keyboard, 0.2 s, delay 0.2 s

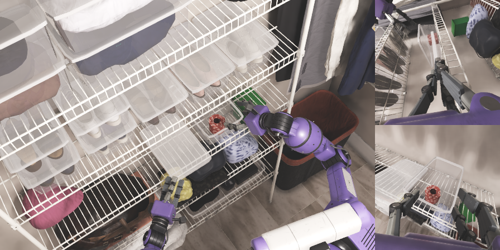R 80 1439 964, -62 57 54, 65 0 76, 92. L -177 1571 750, 29 0 96, 0 100 0, 3. Camera 2735, -7 84 54, 100 8 0

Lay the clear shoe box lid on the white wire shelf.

R> a20 f18 w16 k1 e2 l1 L> f4 x3
